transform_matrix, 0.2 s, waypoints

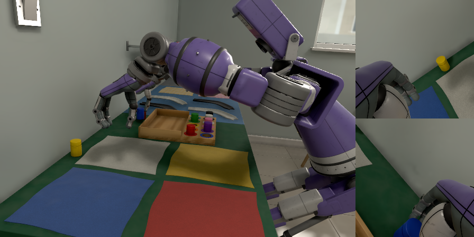R 703 -20 68, 0 0 -100, 90 44 0, 27, tips 15 26 124, 21 69 126, 4 68 125, -12 63 122. L 582 456 163, 0 0 -100, -100 -9 0, 39, tips 15 -20 124, 21 -74 125, 4 -74 125, -12 -75 122. Base. Camera 288 1063 385, 21 -93 -29, -97 -23 6
right matrix: -0.444 0.896 -0.001 0.703 0.896 0.444 0.000 -0.020 0.001 -0.001 -1.000 0.068; gripper: 0.027; thumb: 0.015 0.026 0.124; index: 0.021 0.069 0.126; middle: 0.004 0.068 0.125; ring: -0.012 0.063 0.122
left matrix: 0.092 -0.996 0.001 0.582 -0.996 -0.092 -0.002 0.456 0.002 -0.001 -1.000 0.163; gripper: 0.039; thumb: 0.015 -0.020 0.124; index: 0.021 -0.074 0.125; middle: 0.004 -0.074 0.125; ring: -0.012 -0.075 0.122
base: 0.000 0.000 0.000

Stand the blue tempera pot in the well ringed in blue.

right matrix: -0.443 0.896 -0.001 0.701 0.896 0.443 0.001 -0.019 0.001 -0.001 -1.000 0.106; gripper: 0.012; thumb: 0.016 0.039 0.121; index: 0.020 0.059 0.123; middle: 0.004 0.064 0.124; ring: -0.012 0.064 0.122
left gripper: 0.040; thumb: 0.016 -0.019 0.124; middle: 0.004 -0.073 0.125
